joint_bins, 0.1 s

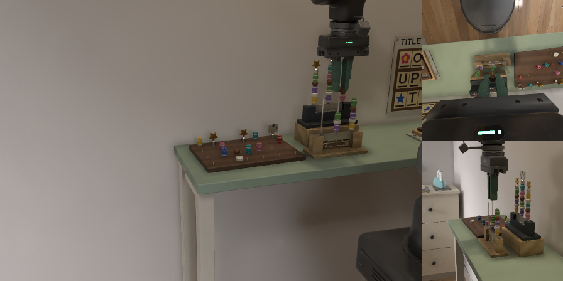R joints -15 15 93 0 72 12, 452 41 1012, -1 0 -100, -6 100 0, 13. Torso joints 387. Camera -578 574 1262, 93 -19 -33, -21 -98 -1

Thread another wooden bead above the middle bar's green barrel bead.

128 130 131 128 123 128 23 128
